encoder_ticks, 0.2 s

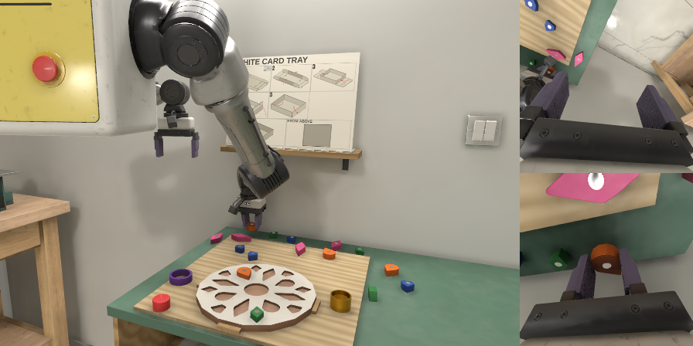R joints 38 19 -35 55 29 -73 35, 622 -286 897, 16 -6 -98, 32 95 -1, 35. L joints 73 7 -82 97 74 -98 88, 443 -76 1166, 0 0 -100, 0 100 0, 94. Torso joints 550. Base. Camera -552 -378 1290, 98 6 -18, 6 -100 1
2479,2265,1647,2668,2375,1212,2446,35,2880,2123,1116,3150,2890,936,3049,94,550,0,0,2048

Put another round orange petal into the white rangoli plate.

2416,2315,1650,2833,2369,1134,2572,0,2880,2123,1115,3150,2890,936,3049,94,550,0,0,2048
